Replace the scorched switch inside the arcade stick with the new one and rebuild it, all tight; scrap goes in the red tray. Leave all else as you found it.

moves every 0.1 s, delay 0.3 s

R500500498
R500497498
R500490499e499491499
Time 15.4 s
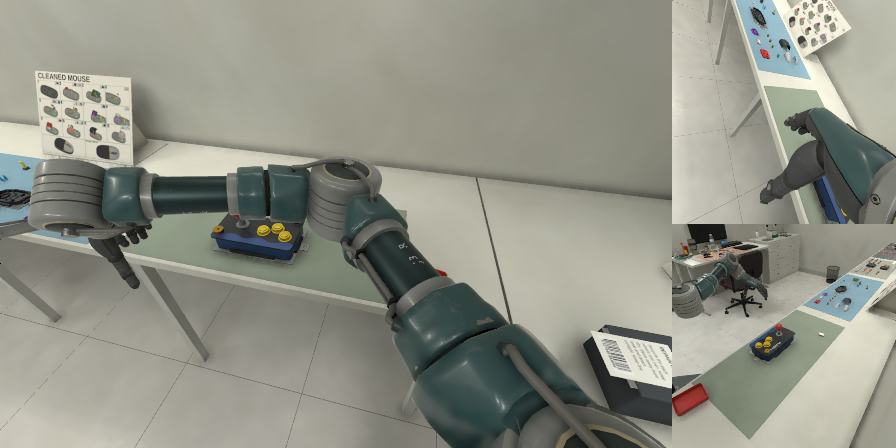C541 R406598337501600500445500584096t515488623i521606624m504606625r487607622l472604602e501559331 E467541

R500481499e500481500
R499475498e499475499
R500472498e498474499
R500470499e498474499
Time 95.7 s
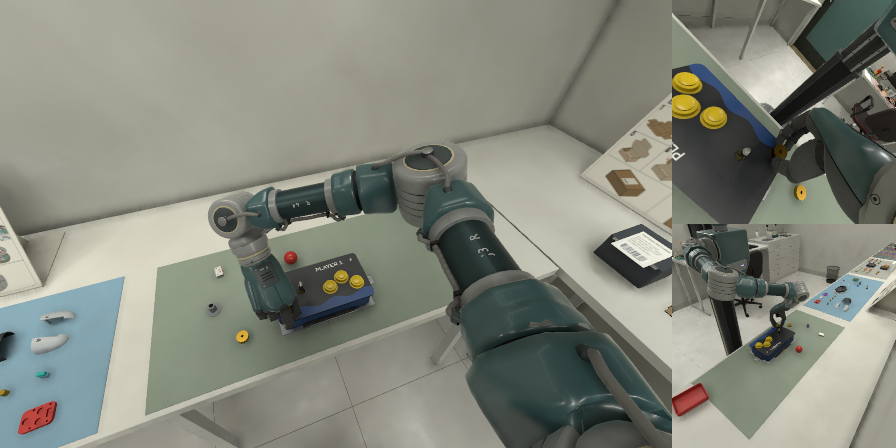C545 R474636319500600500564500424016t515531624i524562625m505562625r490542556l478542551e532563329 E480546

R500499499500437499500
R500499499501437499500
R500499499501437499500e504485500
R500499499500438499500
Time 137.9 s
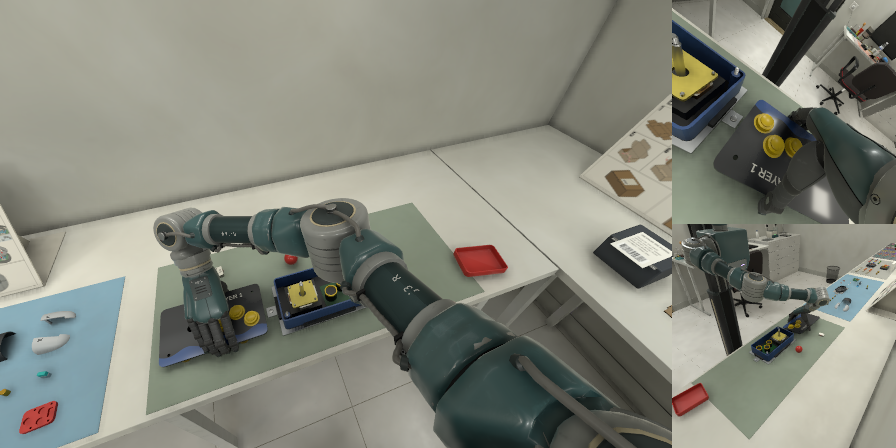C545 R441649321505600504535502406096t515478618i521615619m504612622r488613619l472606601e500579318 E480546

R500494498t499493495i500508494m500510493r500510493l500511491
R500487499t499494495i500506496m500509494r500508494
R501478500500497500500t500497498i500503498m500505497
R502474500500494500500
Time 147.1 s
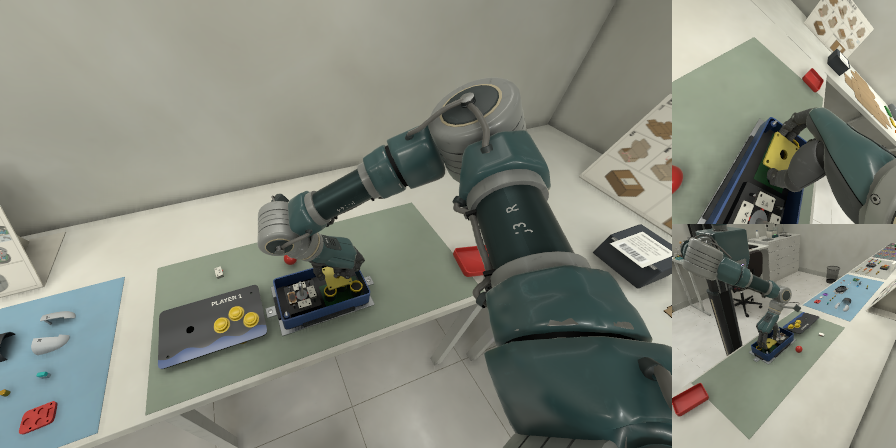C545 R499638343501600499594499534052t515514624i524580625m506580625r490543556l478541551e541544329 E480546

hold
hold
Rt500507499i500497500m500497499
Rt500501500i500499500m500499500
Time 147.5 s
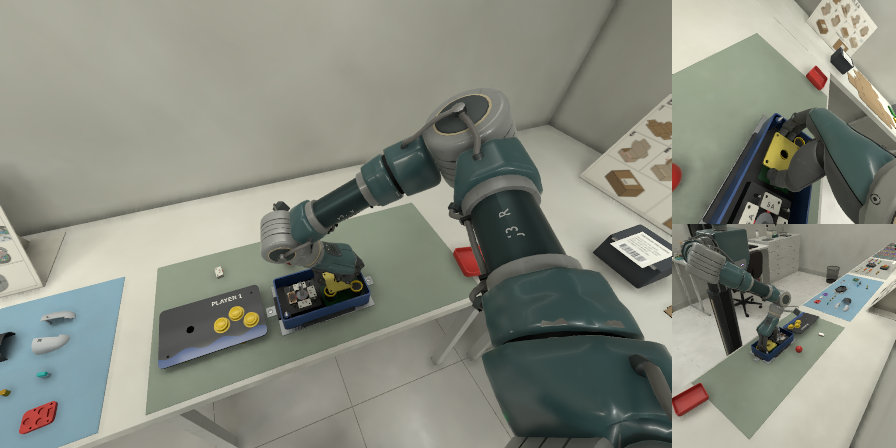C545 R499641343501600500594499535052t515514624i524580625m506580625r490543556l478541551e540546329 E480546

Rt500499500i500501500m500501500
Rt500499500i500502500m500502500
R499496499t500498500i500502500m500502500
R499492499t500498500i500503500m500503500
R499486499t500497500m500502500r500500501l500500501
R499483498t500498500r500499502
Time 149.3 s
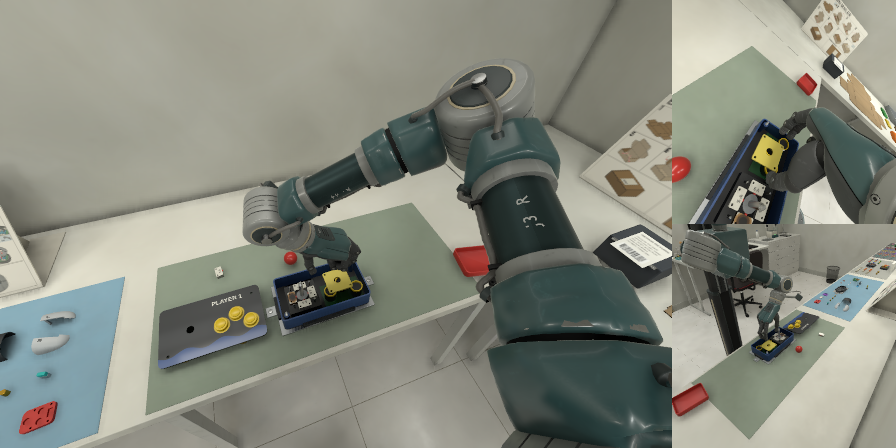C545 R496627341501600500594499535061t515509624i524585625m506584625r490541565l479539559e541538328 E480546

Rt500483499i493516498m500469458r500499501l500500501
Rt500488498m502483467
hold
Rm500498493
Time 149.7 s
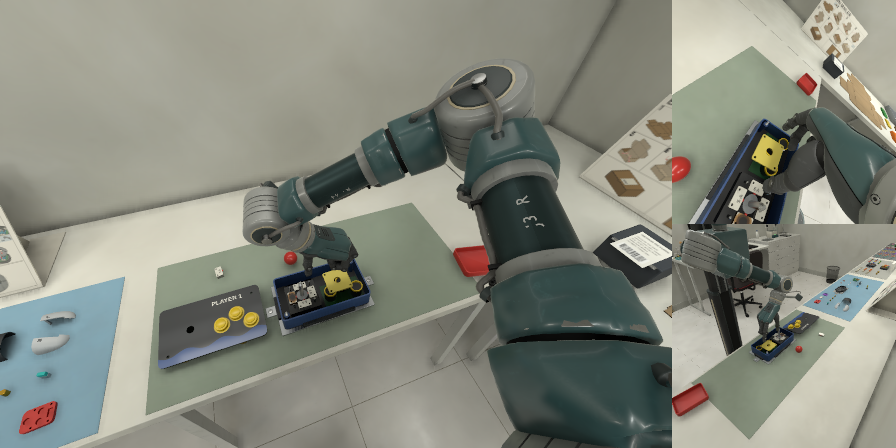C545 R496627341501600500594499535066t515496625i519600626m504554604r490541565l479539559e541538328 E480546

Rm500500495
R498499498500501500500t500502501i499497501m500500496
R492498495500507500500t500508501i499492501
R485496491500515500500t500511501i500488501
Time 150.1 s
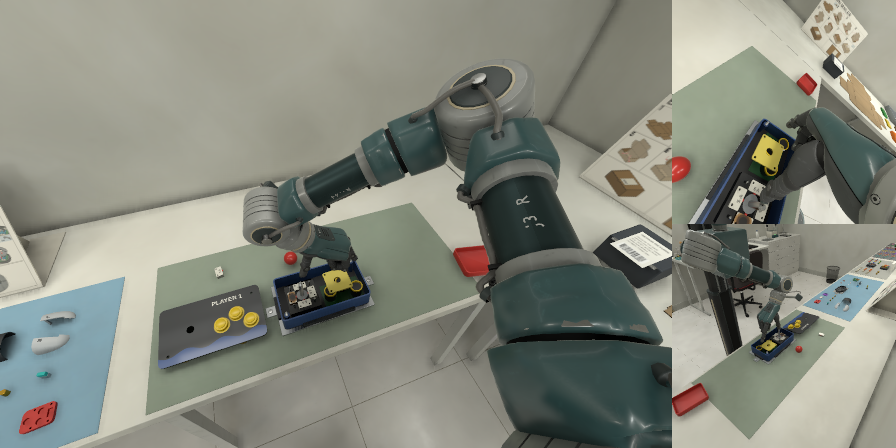C545 R496627341501600500594499535071t515488623i516605624m506543577r490540566l478539560e541538328 E480546

R478494488500526500500t500513501i500488500e475505501
R474493486500535499500i500489500
R472493485500543499500i500488500
R472495485500547500500t500504498i500488500
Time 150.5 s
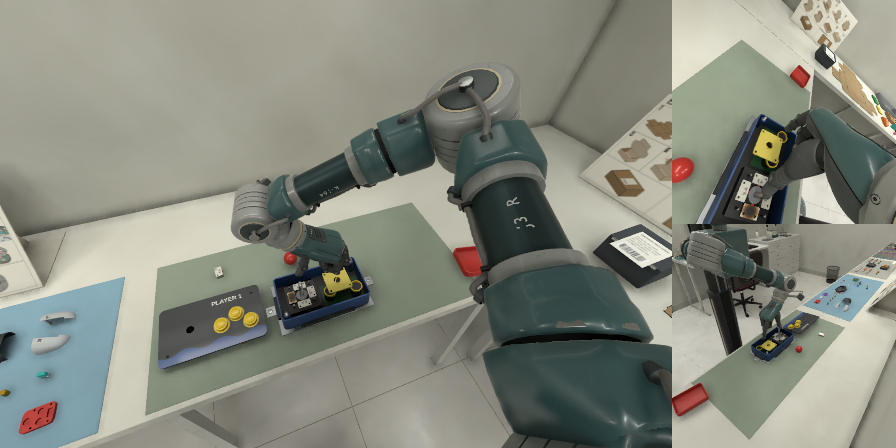C545 R492626339501600500598499521058t515496624i515593626m506544574r490540566l478539560e538539328 E480546

R474497486500546500500t500508499i500488500
R477501487499542500500t500511500i500488500
R482506490499536500500t500512500i500488500
R488511493500531500500t500511500i500489500
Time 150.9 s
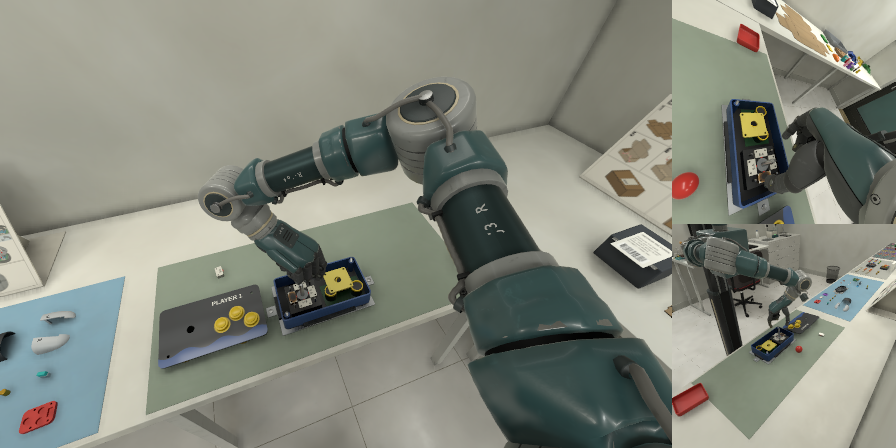C545 R481623334502600499592498461040t515506624i515578625m506544574r490540566l478539560e528543328 E480546

R494518495500529501500t500510500i500494500e506513502
R497523497500529501500t500510500i500497500
R499523499500525500500t500511500
R500518500500517500500t500502499i500495499r500500499l500500499
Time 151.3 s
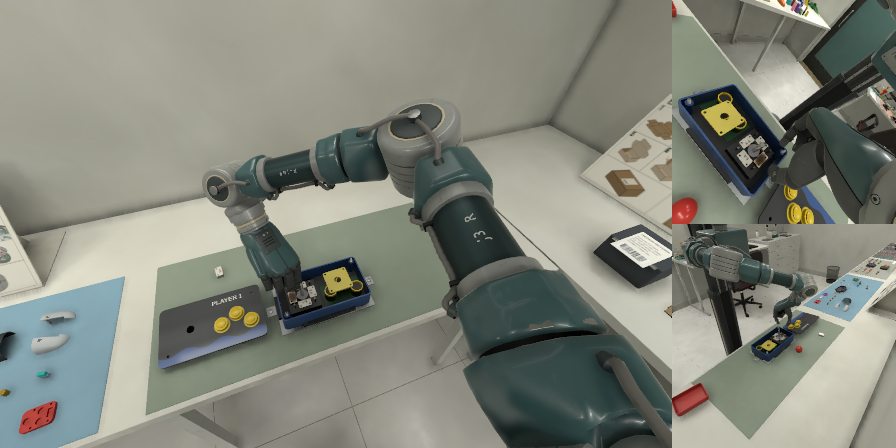C545 R474627330502600498562497422019t515520624i515564626m506544574r490540566l478539560e526549329 E480546

R500509499501508500500t500501500i500499500r500501500l501500500
R500503498t500501500i500499500r500501500
Rt501506499i501496499m500500499r500500499l500500499
R500500499500500500500t500502500i500501500m500500501r500499500l500501500
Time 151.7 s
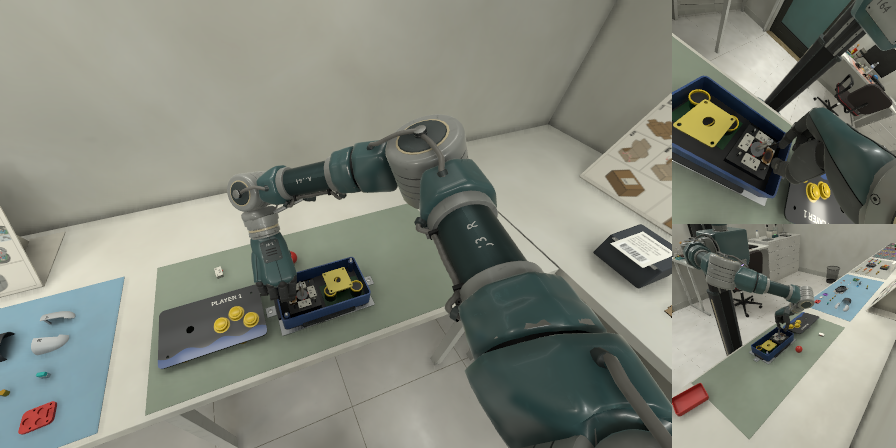C545 R474635330501600497535497406008t515529624i516560625m506544574r490540566l478539559e529554329 E480546

Rt500501500m500500501l500500501
Rl500500501
hold
hold
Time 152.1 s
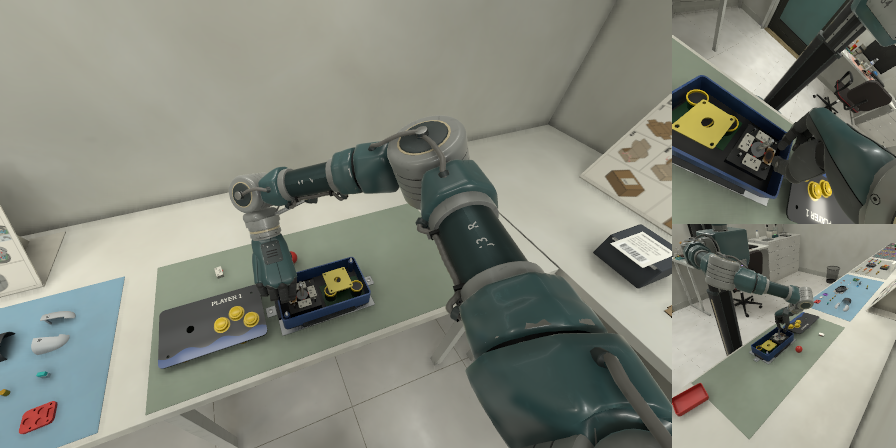C545 R474635330501600498534497406005t515532624i516559625m506544574r490540566l479539559e530554330 E480546

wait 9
R499505499
R498510499500501501500
R498511499
R499507499
R500505498
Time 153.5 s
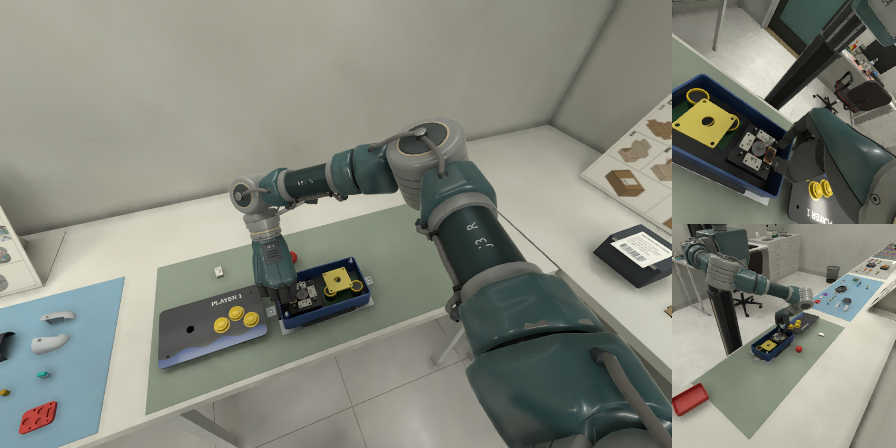C545 R474637330501600498534497406006t515531624i516561625m506544575r490540566l479539560e529555330 E480546

R500505498t500502500i500497500
Rt500504500i501495500
R499501499t500504500i501495500
Rt500504500i501494500
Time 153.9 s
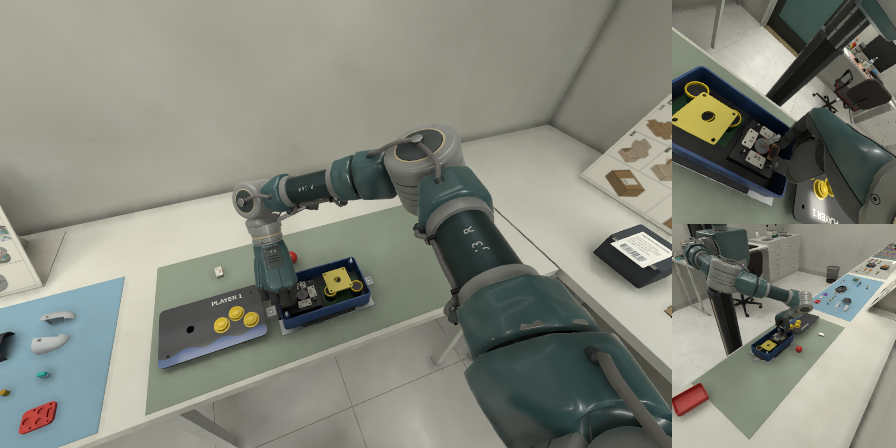C545 R474640330501600498533498406006t515531624i516561625m506544575r490540566l479539560e529557329 E480546

Rt500501500i500498499m500500499
Rt500505499i500494498m500500498r500501498l500500498
Rm500500497r500500497l501500497
Ri501494498m500500497r500500497
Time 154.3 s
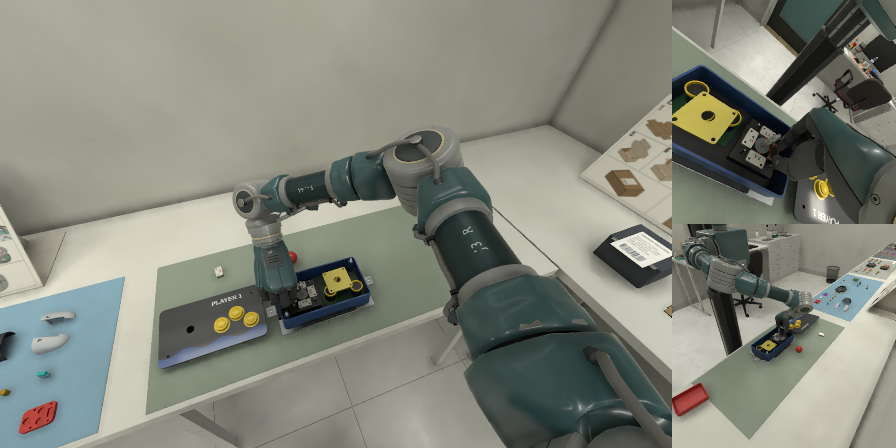C545 R474640330501600498533498406002t515534625i516557626m506544575r490540566l479539560e529557330 E480546

Rm500500497r500500497l501500497
hold
Rm500500497r500501498l500501498
R500501499500501500500
hold
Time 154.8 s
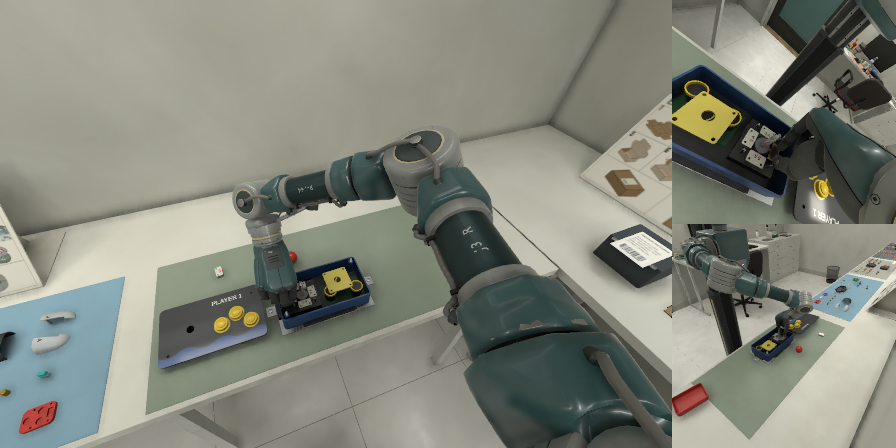C545 R474640330501600498533498406002t515534625i516558626m506544571r490540563l479539557e529557330 E480546

hold
R499501498
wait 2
R500501498
R500500498
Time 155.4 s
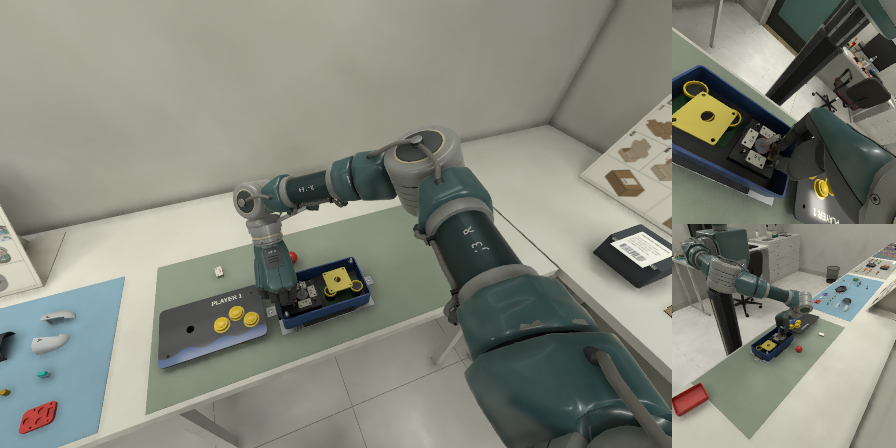C545 R474640330500600498533498405002t515534625i516558626m506544568r490541561l479540555e529557330 E480546

R500499498
R500497498
R499495498
R499493499t501504498i501495498m500500499
R500492499
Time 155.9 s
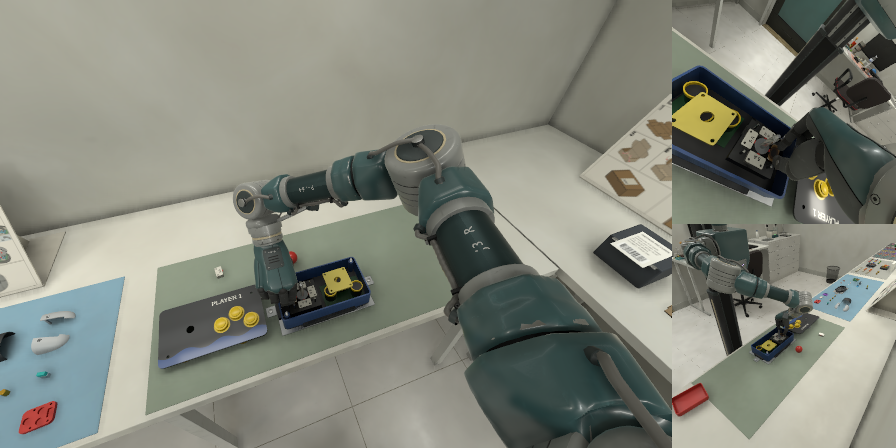C545 R474640330500600498533498406002t515533625i516557626m506544568r490541561l479540555e529557329 E480546

R500492499
R500492499
R499492499
R499494499
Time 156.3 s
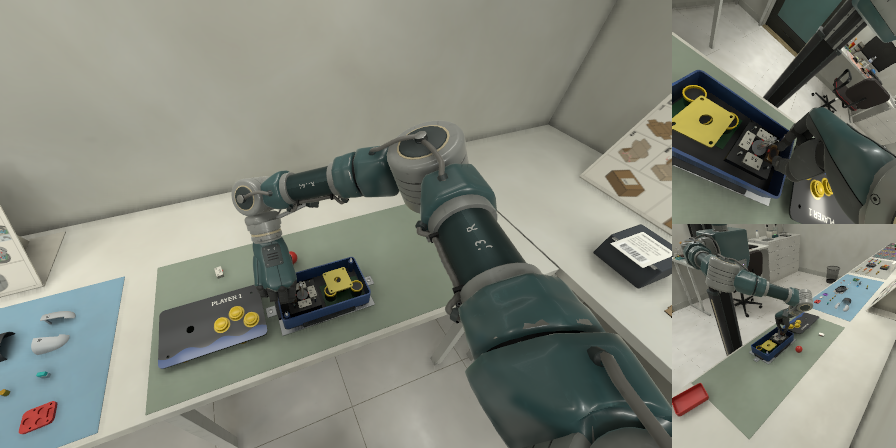C545 R474637330500600498533498405003t515532624i516557625m506544568r490541561l479540555e530556330 E480546

hold
R500499498
hold
hold
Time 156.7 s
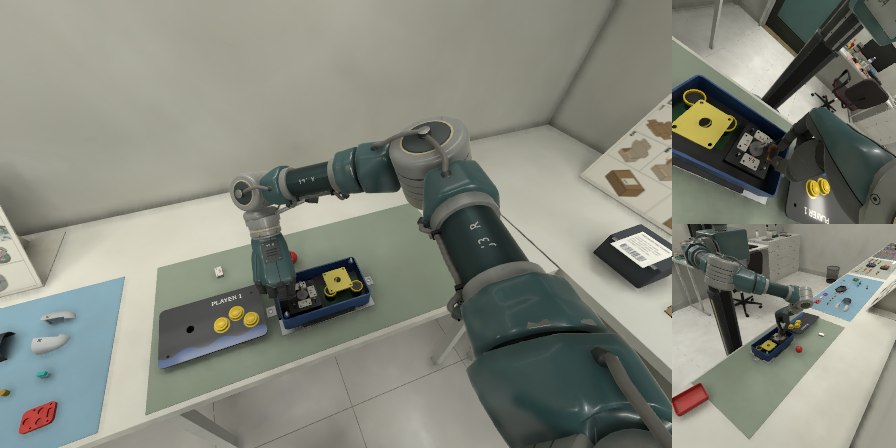C545 R473635330500600498533498405003t515532624i516557625m506544567r490541561l479540555e530554330 E480546

R499488499
R500477499
R501470499
R503472499
R508479501
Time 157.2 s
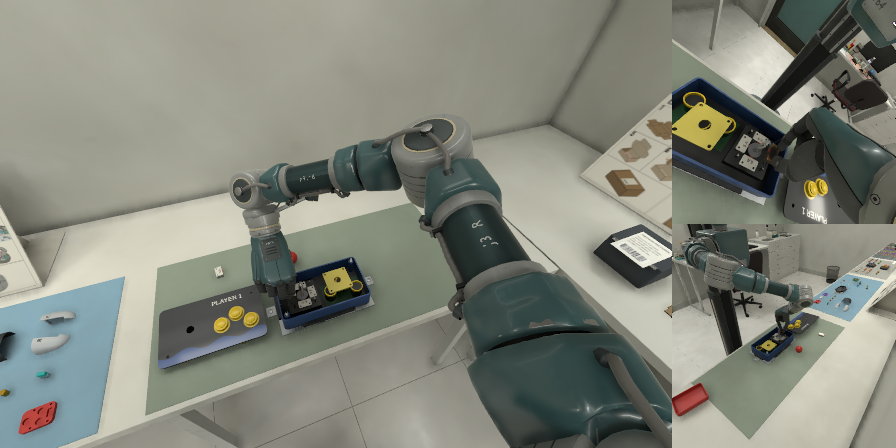C545 R474632330500600498533498406003t515532624i516557625m506544567r490541561l479540555e531554329 E480546

R515487503
R525494505
R534498508e528494498
R541501509501499499500
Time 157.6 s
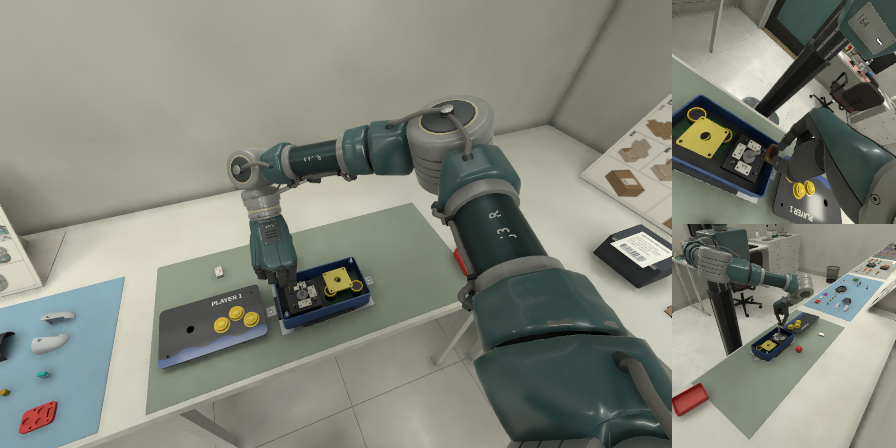C545 R476622330500600498533498405003t515532624i516557625m506544567r490541561l479540555e534548330 E480546

R544501510
R544501510
R545501510
R544501509
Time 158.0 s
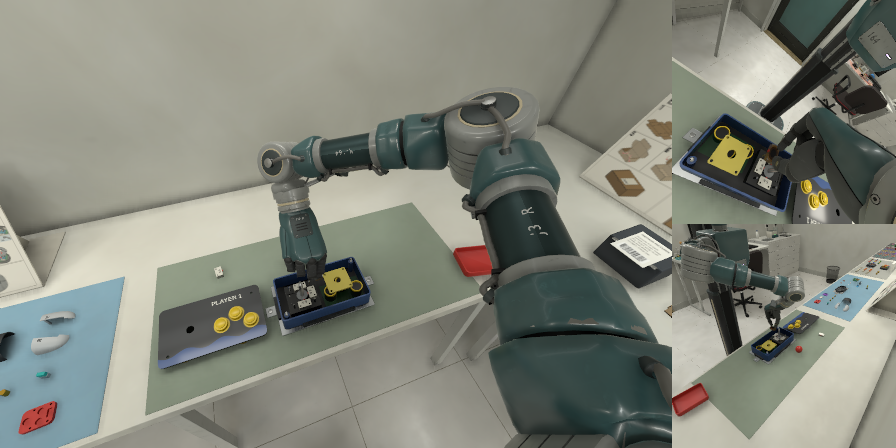C545 R490621334501600498533498406003t515532624i516557625m506544567r490541561l479540555e545545329 E480546

R544501510
R544502510e529500490
R544502510e528499489
R544503510e527500488
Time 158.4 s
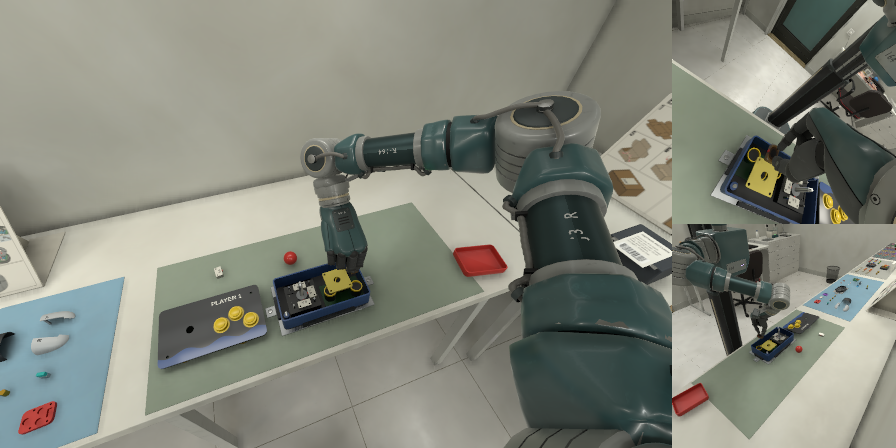C545 R509622338500600498533498406003t515532624i516557625m506544567r490541561l479540555e559545326 E480546

R544504510e525501488
R544506510501500500500
R544507510
R544509509
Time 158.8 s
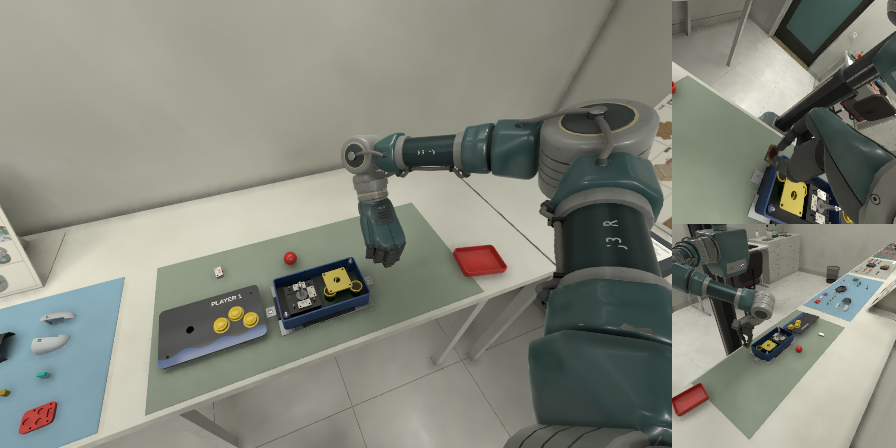C545 R527623343500600498533498406003t515532624i516557625m506544567r490541561l479540555e571545322 E480546

R543510509
R542511509501499499500
R542512509
R543512509
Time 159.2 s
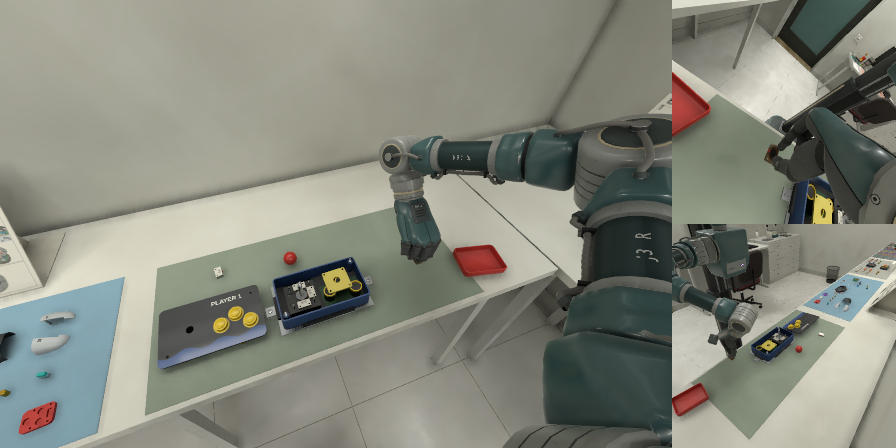C545 R545627348500600499533499406003t515532624i516557625m506544567r490541561l479540555e581547317 E480546

R543511510e507504495
R543511510
R542511510
R542511509
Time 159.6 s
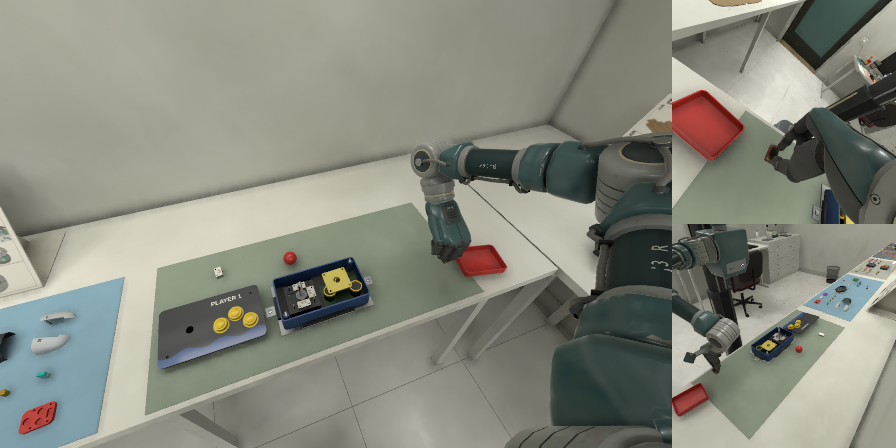C545 R563632352500600499534499406003t515532624i516557625m506544567r490541561l479540555e587550313 E480546

R540510509
R534508507
R525506505
R513503502
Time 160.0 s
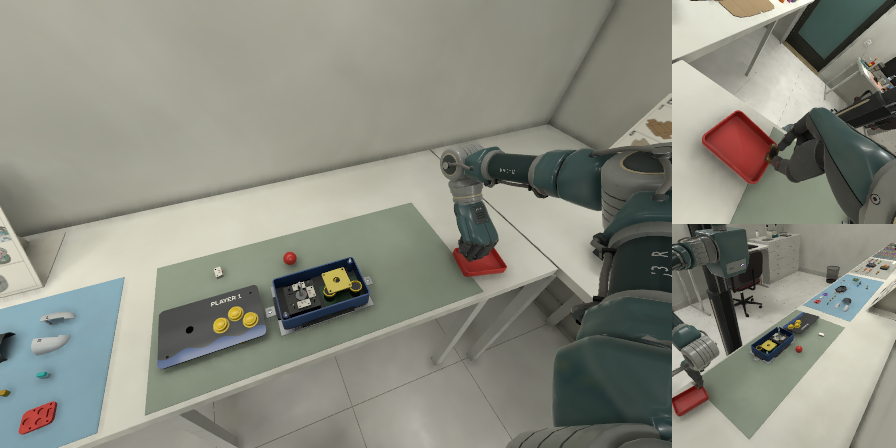C545 R581637357500600499534499406003t515532624i516557625m506544567r490541561l479540555e589552311 E480546

hold
hold
hold
hold
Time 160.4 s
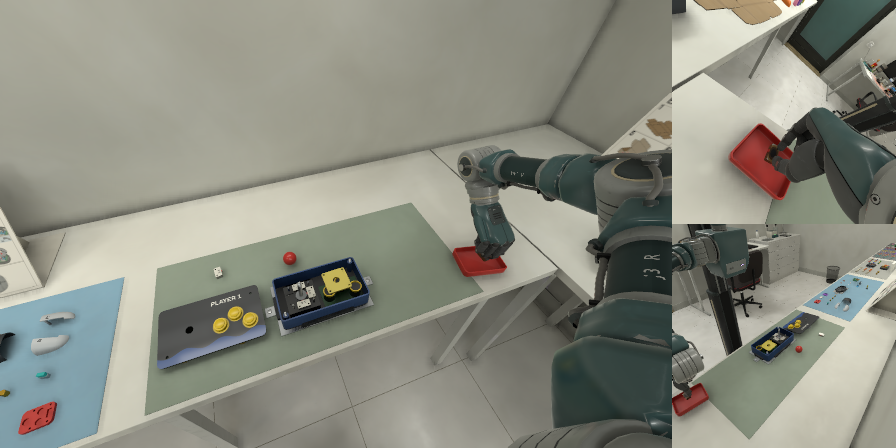C545 R590639359500600499534499406003t515532624i516557625m506544567r490541561l479540555e589555311 E480546

hold
hold
R498499498
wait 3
R500505499
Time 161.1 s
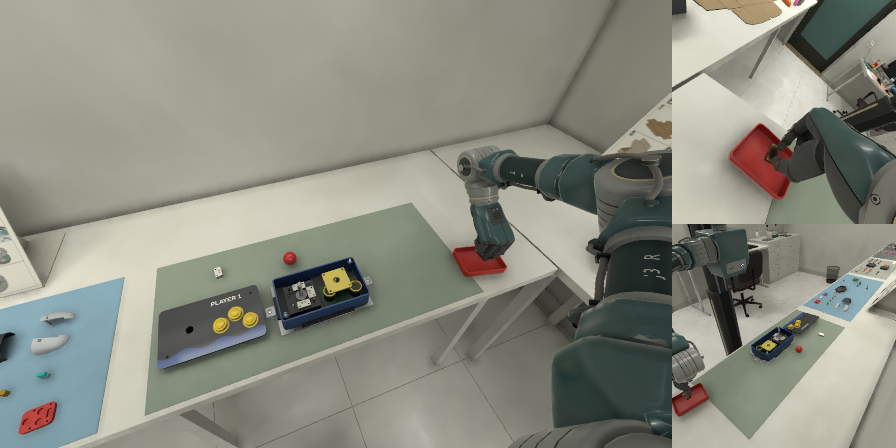C545 R589639359501600499534499406003t515532624i516557625m506544567r490541561l479540555e589554311 E480546

R500512499
R499513499
R499509498
R499506498501500500500
R499505498
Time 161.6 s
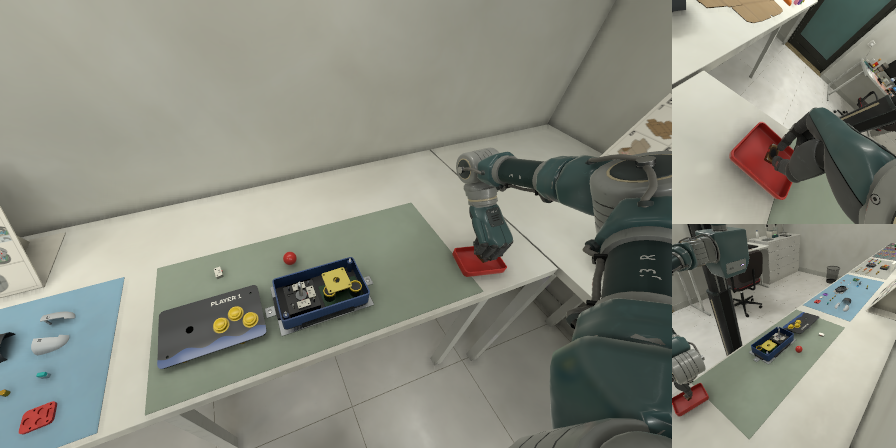C545 R589642359501600499534499406003t515532624i516557625m506544567r490541561l479540555e588556312 E480546

hold
hold
hold
Rt500504499i500497499m500500501
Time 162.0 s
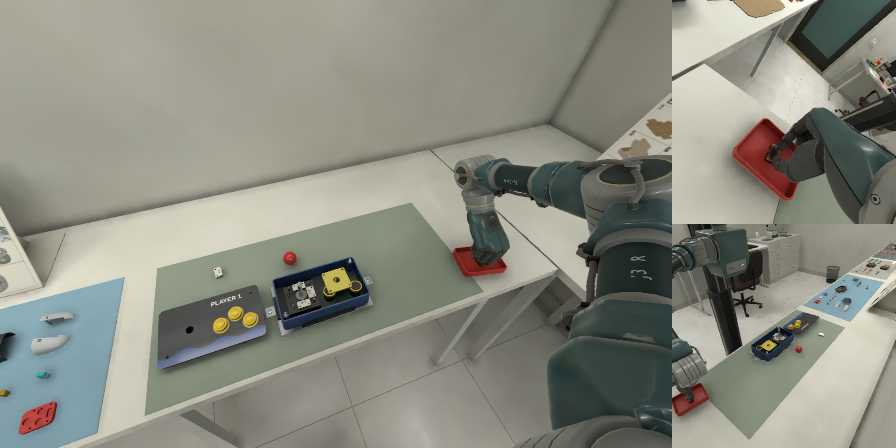C545 R589645359501600500534500406003t515532624i516557625m506544567r490541561l479540555e587557312 E480546

Rt500501500i500502500m500499503r500500502l500500502
Rt500497500i499507500m500500505r499501503l500499504
Rt500495500i499509500m500500505r499500504l500499504
R500494498m500500502r500500502
R500489498m500500502r500500502
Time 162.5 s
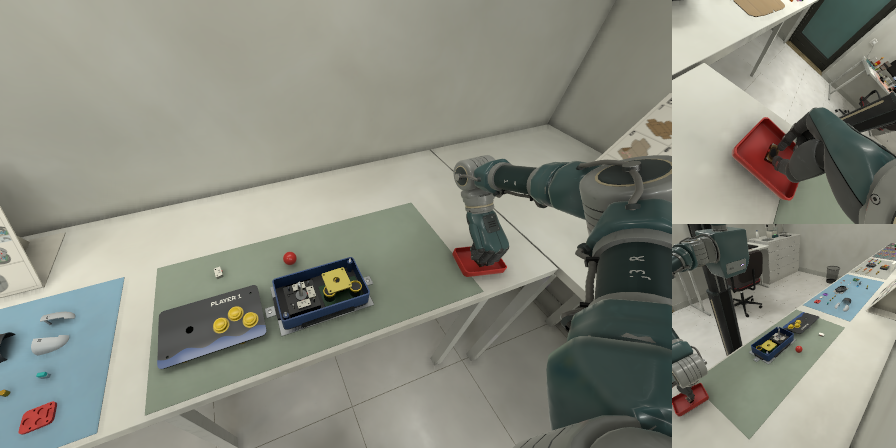C545 R589645359501600500534500406003t515533624i516557625m506543570r490541562l479540556e587557313 E480546

R500488498r500500501e503500498
R499491499r500499501e501502500
R499492499
R499490499
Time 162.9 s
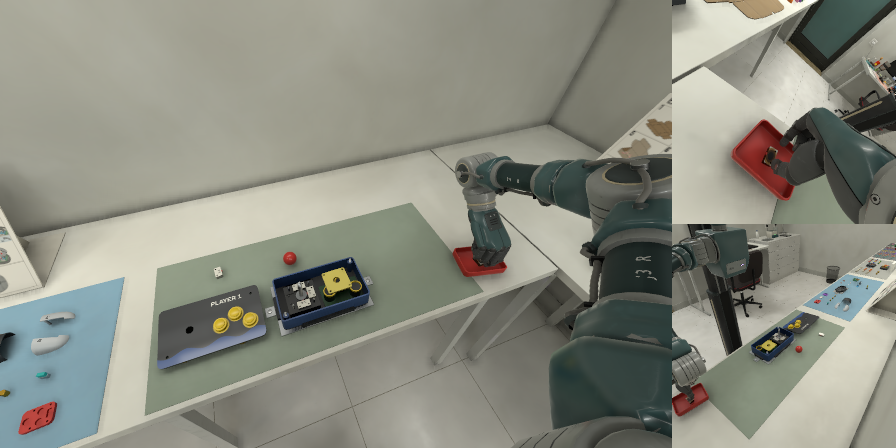C545 R589643359501600500534500406012t515528624i515566625m507544574r490541565l479539559e588556312 E480546

R500486498
R500485498
R499489498
hold
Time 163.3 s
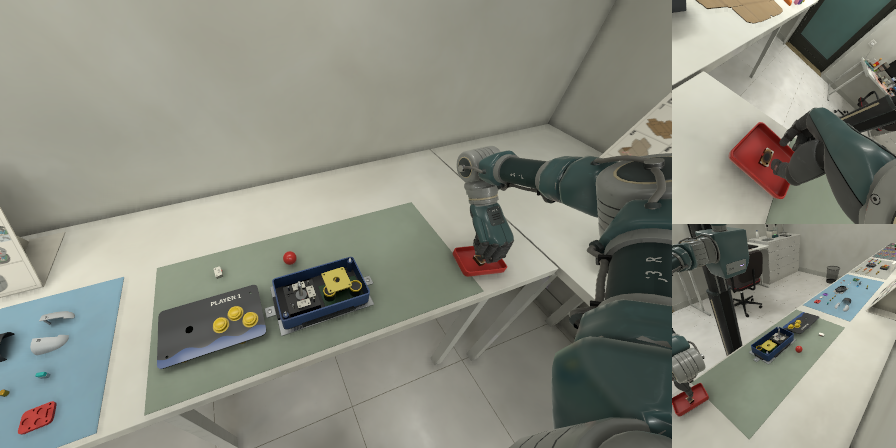C545 R589639359501600500534500406012t515528624i515566625m507544574r490540566l479539559e589555311 E480546

hold
hold
B504500500
B513500500
B525500500
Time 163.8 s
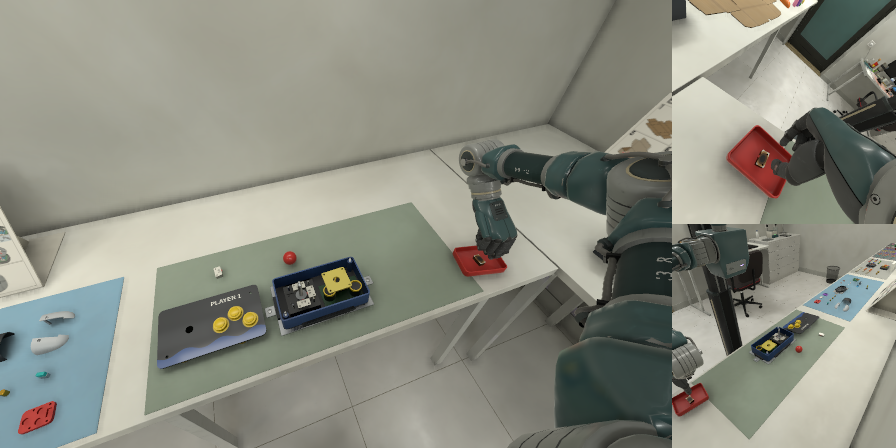C545 R589636359501600500534500406012t515528624i515566625m507544574r490540566l479539559e590554310 E480546

B532500500
B529500500
B517500500
hold
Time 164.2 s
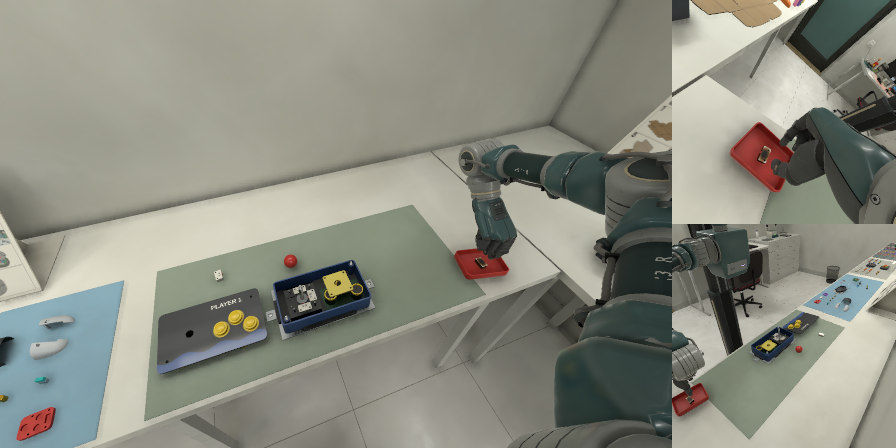C545 R589636360500600500534500406012t515528624i515566625m507544574r490540566l479539559e590554312 E480546

hold
hold
hold
hold
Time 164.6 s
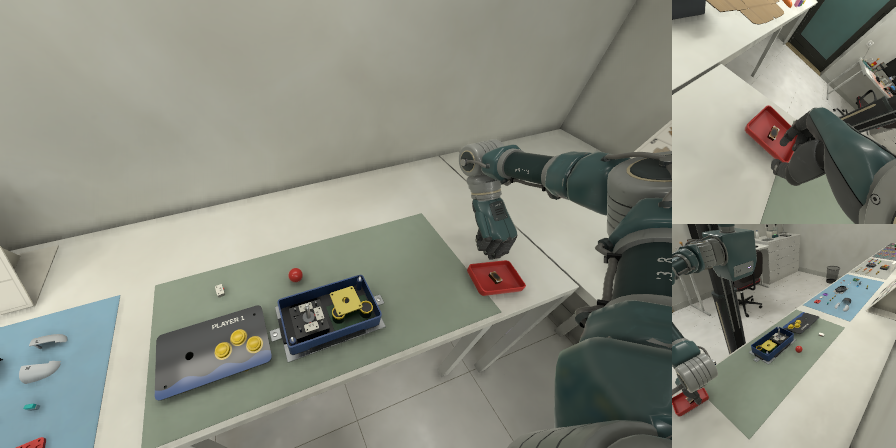C546 R590636358501600500534499406012t515528624i515566625m507544574r490540566l479539559e591554308 E480546

hold
hold
hold
hold
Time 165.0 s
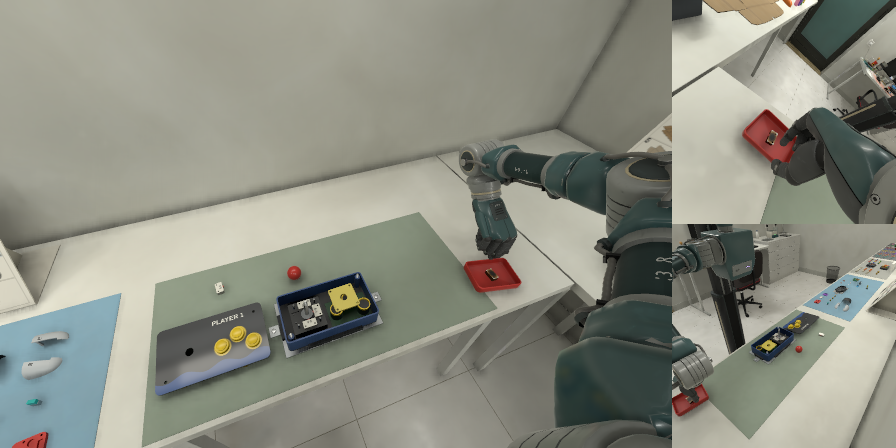C545 R589636359501600500534500406012t515528624i515566625m507544574r490540566l479539559e590554310 E480546

hold
R496492498
R492486498t500502500i500498500
R484486497i500499500
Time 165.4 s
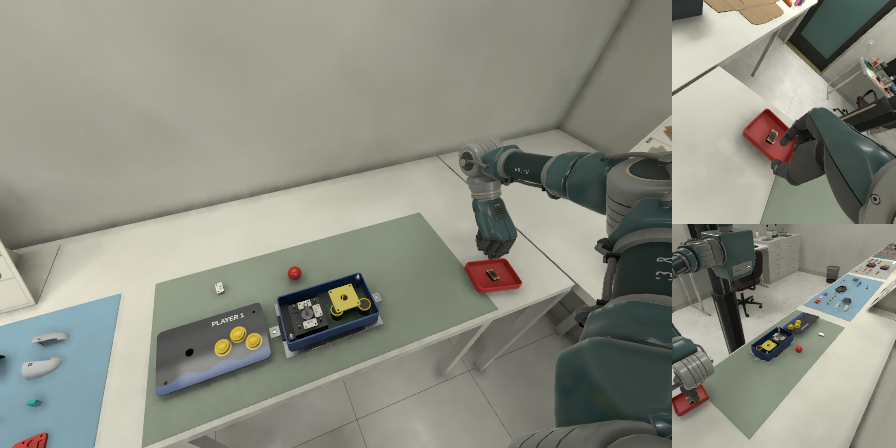C545 R589636359501600500534500406012t515528624i515566625m507544574r490540566l479539559e590554310 E480546

R476491496t500505499i500496499m500500498r500501498l500500499
R463494494500499500500t500503500i500497500m499500500r500500501l500500501
R453496493t500502500i500497500m500500499r500500499l501500500
R445497493500499500500t500499501i500501501m500500501r500500501l501500501
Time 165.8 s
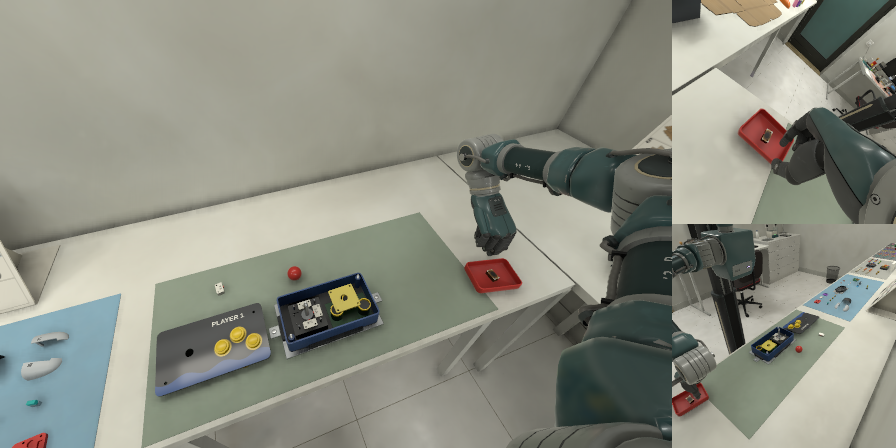C545 R586632359501600500534500406010t515529624i515565625m507544574r490540566l479539559e591552309 E480546

R443497493499499500500t500501500i500499500
R443497492t500504499i500496499m500500498r500500498l500500498e477496516
R443497492500499500500t500501500i500499500m500500501r500500501l499500500
R443496492500498501500t500499500m500500501r500500501l500500501
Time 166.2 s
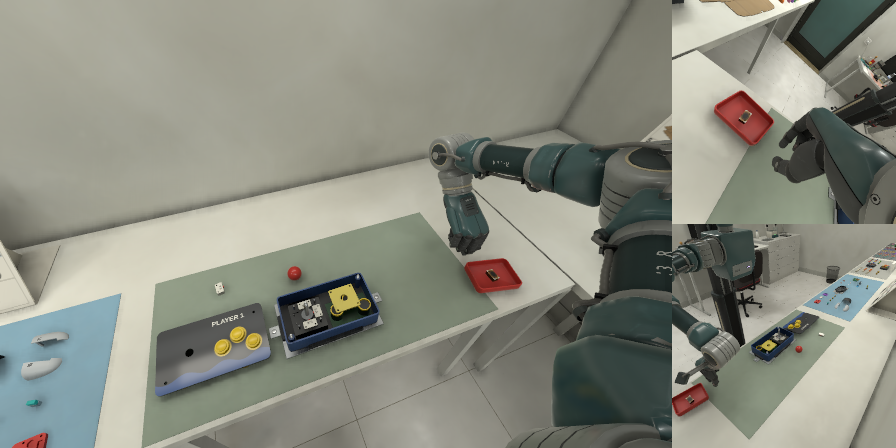C545 R569630357501600500535500406007t515531624i515562625m506544573r490540565l479539559e587552312 E480546

R443497492500498501500
R443497493i500501500l501500500
R443497493500499500500
R443497493500498500500
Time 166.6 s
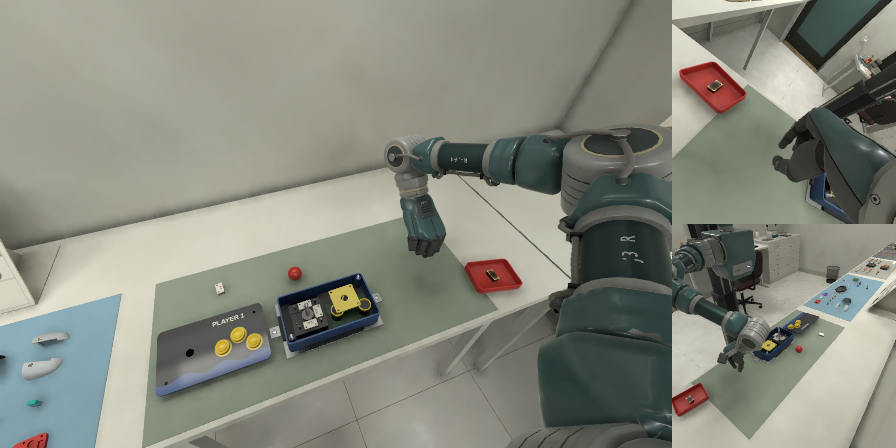C545 R545630354501600500537499407005t515533624i516561625m506544574r490540566l478539559e578550319 E480546

R443499492e460502514
R443502492499498501500e458504512
R443503492e456504510
R444506493500498500500e454509508
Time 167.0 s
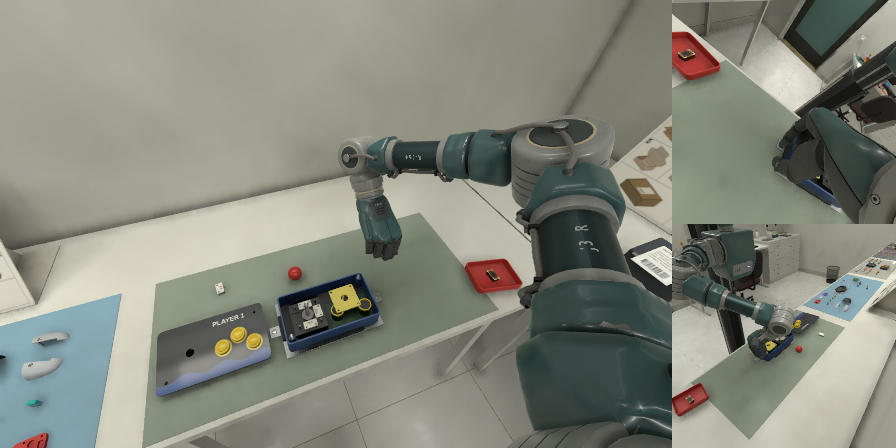C545 R522629351501600500539499408006t515532624i516562625m506544574r490540566l479539560e564551325 E480546

R444508493500498500500e451511506
R444510492500498500500
R444510492
R444510493500498500500
